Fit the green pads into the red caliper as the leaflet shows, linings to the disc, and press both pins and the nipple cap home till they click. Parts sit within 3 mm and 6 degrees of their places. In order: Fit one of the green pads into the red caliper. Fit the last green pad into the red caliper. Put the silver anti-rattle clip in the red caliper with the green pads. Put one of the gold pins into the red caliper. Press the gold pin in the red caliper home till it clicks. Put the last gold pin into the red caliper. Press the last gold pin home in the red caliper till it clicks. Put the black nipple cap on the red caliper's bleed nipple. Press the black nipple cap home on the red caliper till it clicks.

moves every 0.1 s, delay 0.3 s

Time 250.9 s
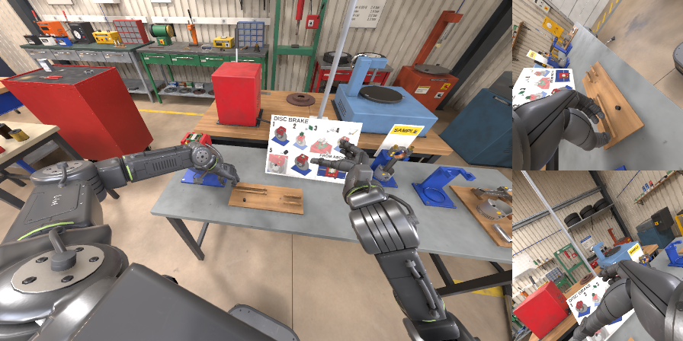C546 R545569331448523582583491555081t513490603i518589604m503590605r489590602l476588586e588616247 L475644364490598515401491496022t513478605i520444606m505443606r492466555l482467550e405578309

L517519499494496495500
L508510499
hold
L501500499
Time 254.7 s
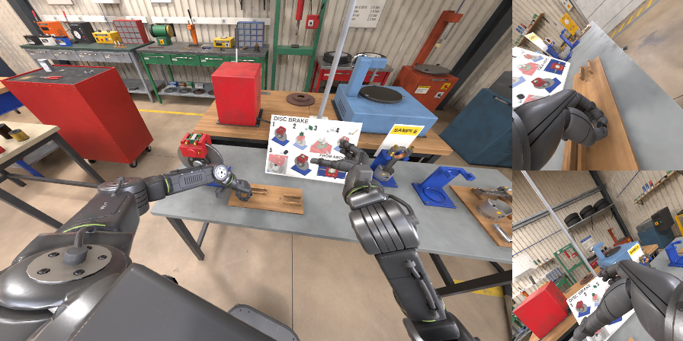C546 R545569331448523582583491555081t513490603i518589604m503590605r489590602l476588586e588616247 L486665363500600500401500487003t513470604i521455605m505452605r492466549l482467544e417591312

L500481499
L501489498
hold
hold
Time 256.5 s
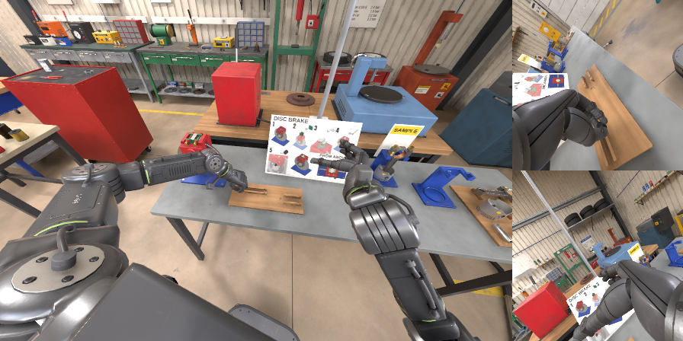C546 R545569331448523582583491555081t513490603i518589604m503590605r489590602l476588586e588616247 L480646362487596525401485506003t513470604i521455605m505452605r491464547l482465543e407578310

L484482500515514510500
L483483500515514511500
L482484501515514511500
L482484501515514511500
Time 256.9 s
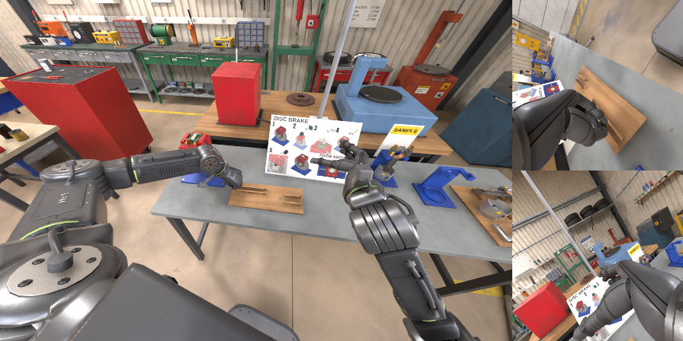C546 R545569331448523582583491555081t513490603i518589604m503590605r489590602l476588586e588616247 L474639362481588544406471519003t513470604i521455605m505452605r491464547l482465543e402574308

L482485502516514510500
L481485503516514510500
L480486504516514511500
L480487504515514511500
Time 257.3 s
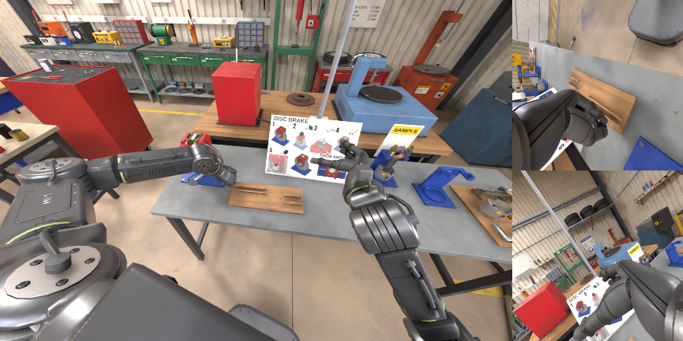C546 R545569331448523582583491555081t513490603i518589604m503590605r489590602l476588586e588616247 L468633364480576562415455527003t513470604i521455605m505452605r491464547l482465543e398570304

L479488505515514511500
L479488506515514511500
L478489507515514511500
L478489507516514510500
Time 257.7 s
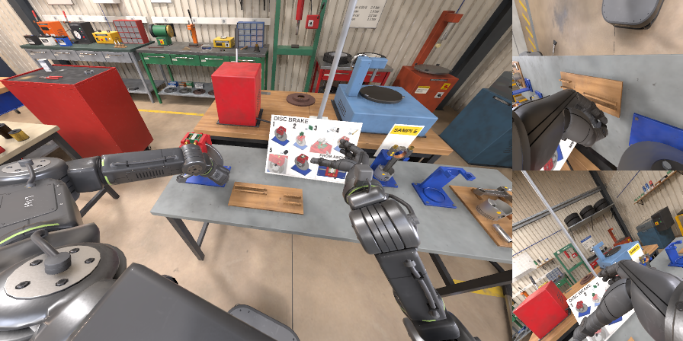C546 R545569331448523582583491555081t513490603i518589604m503590605r489590602l476588586e588616247 L461628366483560578427439531003t513470604i521455605m505452605r491464547l482465543e393567300

L478489507516514510500
L478489507516514510500
L478489508515514511500t500489497i498508498m500507497
L477489508515513511500
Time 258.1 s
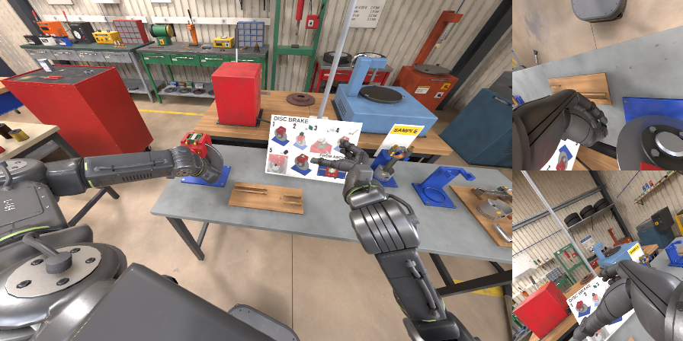C546 R545569331448523582583491555081t513490603i518589604m503590605r489590602l476588586e588616247 L453624369491543590440426530003t513470604i521455605m505452605r491464547l482465543e389563294

L477490509515513511500
L478490511515513510500
L481490515514512509500
L487492516511509507500t502488496i498504498m500508496
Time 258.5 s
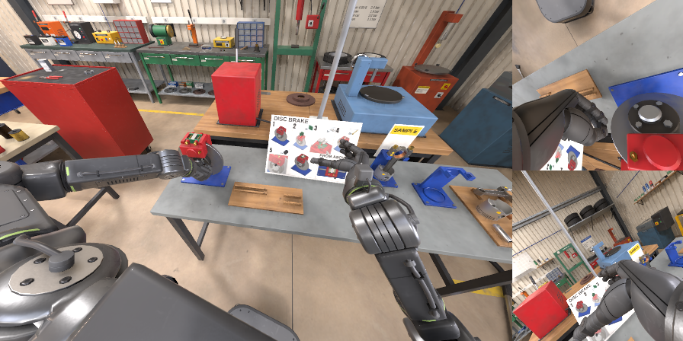C546 R545569331448523582583491555081t513490603i518589604m503590605r489590602l476588586e588616247 L446620372502526597455414524003t512470604i521457606m505452605r491464547l482465543e386559289

L493495515507506504500
L498497510
L500498505
hold
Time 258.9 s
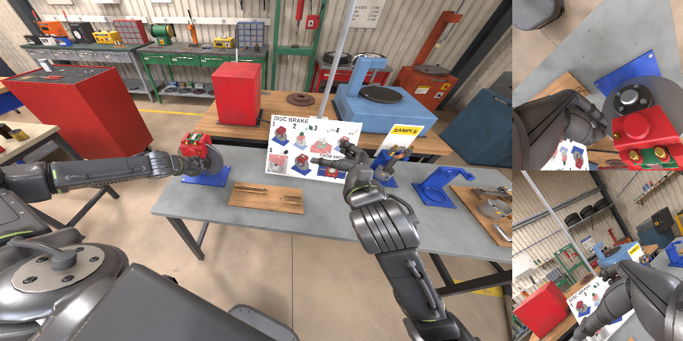C546 R545569331448523582583491555081t513490603i518589604m503590605r489590602l476588586e588616247 L440617378513512598467407516003t512470604i520457605m505452605r491464547l482465543e385558288

hold
hold
L501500500501500500500
L501501502503501500500
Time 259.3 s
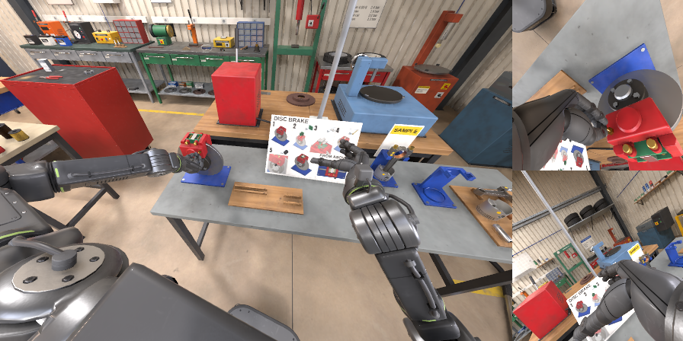C546 R545569331448523582583491555081t513490603i518589604m503590605r489590602l476588586e588616247 L440617380515510598468407515003t512470604i520457605m505452605r491464547l482465543e386558288

L501501504
L501500505
L501499505
L501499505
L501499504
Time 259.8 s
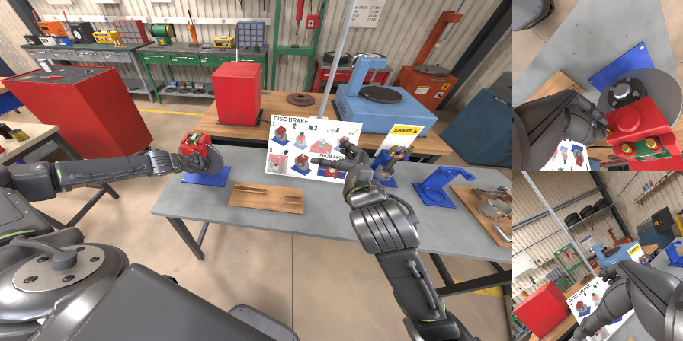C546 R545569331448523582583491555081t513490603i518589604m503590605r489590602l476588586e588616247 L440617381515508598468406513003t512470604i520457605m505452605r491464547l482465543e386559289

L501499503
L501499501
L501499500
hold
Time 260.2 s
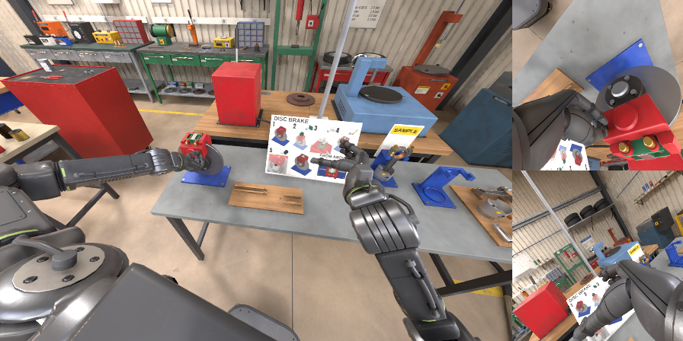C546 R545569331448523582583491555081t513490603i518589604m503590605r489590602l476588586e588616247 L440617383515508598468406513003t512470604i520457605m505452605r491464547l482465543e387560290

hold
Lt503488496
hold
Lt501494498i499502499m500504498
Lt499500500i500501500m500500501
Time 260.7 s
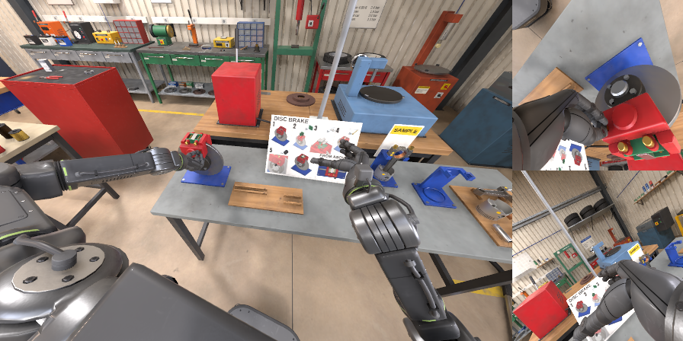C546 R545569331448523582583491555081t513490603i518589604m503590605r489590602l476588586e588616247 L440617384515508598468406513003t512470604i520457605m505452605r491464547l482465543e387560290

Lt499501500i500499500m500499500
Lt500502500i500499500m500498500
Lt500502499i500498499m500498499
Lt500503500i500497500m500497500
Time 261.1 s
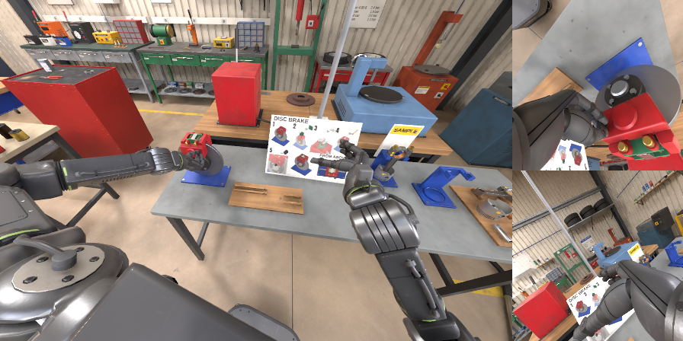C546 R545569331448523582583491555081t513490603i518589604m503590605r489590602l476588586e588616248 L440617384515508598468406513005t512471605i521456606m505451606r491464547l482465543e387560290

Lt500506500i500489500m500494500r500500502l500500502
Li499490500m500496500r500501503l500501503
Lt500502500i499493500r500502506l500502505
Li499498500r500501503
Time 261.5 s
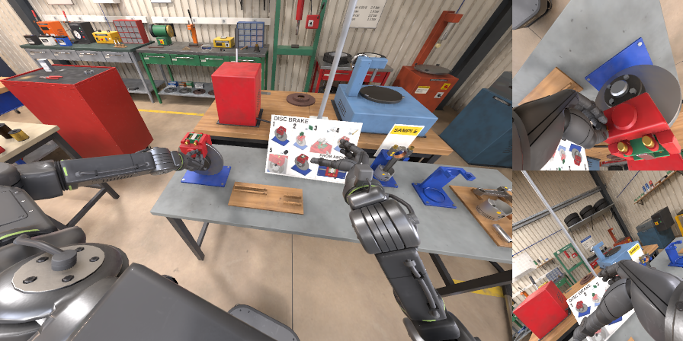C546 R545569331448523582583491555081t513490603i518589604m503590605r489590602l476588586e588616247 L440617384515508598468406513012t512474604i521451606m505447606r491464547l482465543e387560290

L500499496l500500503
L500499491i500501500r500500502l501500501
L500501487501499500500l501500501
L501505485503499499500l501500501
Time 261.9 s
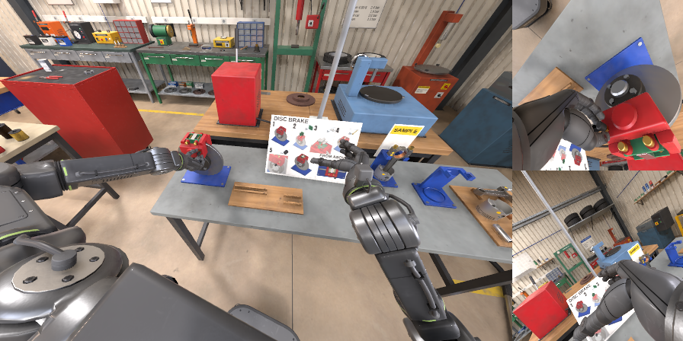C546 R545569331448523582583491555081t513490603i518589604m503590605r489590602l476588586e588616247 L440617384515508598468406513019t512477604i520445605m505445605r492466552l482467548e387560290

L502509487505498499500r500500502l500500501
L504510491506498499500l500500501
L505509495505499499500
Lr500500501
